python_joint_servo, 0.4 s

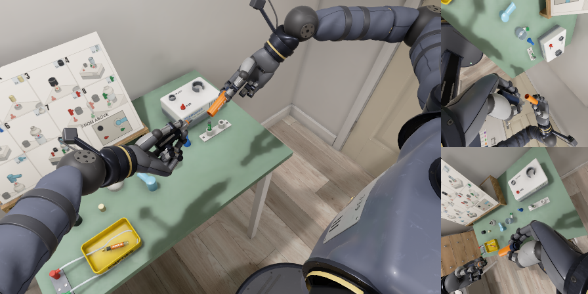R joints 77 66 -74 121 -86 54 -59, 482 -119 298, -2 95 -32, 55 -25 -79, 11, tips 15 33 124, 24 60 126, 6 58 125, -10 43 56, -22 42 51. L joints 110 50 -125 109 165 -35 96, 479 40 304, -2 -99 12, 3 12 99, 12, tips 15 -32 125, 23 -60 125, 6 -58 125, -10 -43 56, -22 -42 51. Torso joints 731. Base. Camera 139 287 786, 40 -45 -80, -74 -67 1
right.servo_j([1.344, 1.151, -1.291, 2.116, -1.497, 0.936, -1.033])
right.gripper.move(0.011)
right.move_thumb(0.015, 0.033, 0.124)
right.move_index(0.024, 0.060, 0.126)
right.move_middle(0.006, 0.058, 0.125)
right.move_ring(-0.010, 0.043, 0.056)
right.move_little(-0.022, 0.042, 0.051)
left.servo_j([1.923, 0.876, -2.175, 1.906, 2.879, -0.614, 1.673])
left.gripper.move(0.012)
left.move_thumb(0.015, -0.032, 0.125)
left.move_index(0.023, -0.060, 0.125)
left.move_middle(0.006, -0.058, 0.125)
left.move_ring(-0.010, -0.043, 0.056)
left.move_little(-0.022, -0.042, 0.051)
torso.move(0.731)
base.move(0.000, 0.000, 0.000)

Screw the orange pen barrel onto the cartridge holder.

right.servo_j([1.177, 1.188, -1.309, 2.203, -1.760, 0.396, -1.204])
right.gripper.move(0.000)
right.move_thumb(0.018, 0.053, 0.117)
right.move_index(0.022, 0.047, 0.121)
right.move_middle(0.005, 0.050, 0.121)
right.move_little(-0.021, 0.042, 0.051)
left.servo_j([1.927, 0.877, -2.176, 1.907, 2.879, -0.615, 1.676])
left.gripper.move(0.000)
left.move_thumb(0.016, -0.047, 0.120)
left.move_index(0.022, -0.052, 0.122)
left.move_middle(0.006, -0.050, 0.121)
left.move_ring(-0.011, -0.044, 0.055)
torso.move(0.729)
